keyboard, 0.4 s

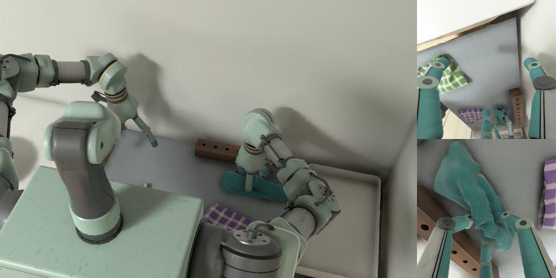R 129 1177 848, 0 100 0, -96 0 -27, 27, tips 0 -22 146, 19 11 147, -18 8 146. L -217 1085 943, 14 99 -3, 2 2 100, 142, tips 0 81 147, 70 -40 146, -70 -40 147. Camera 1205, 0 76 65, 100 0 0

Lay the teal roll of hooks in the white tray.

R> r1 x25 thumb 0 9 -4 index -11 -7 -6 middle 11 -6 -6
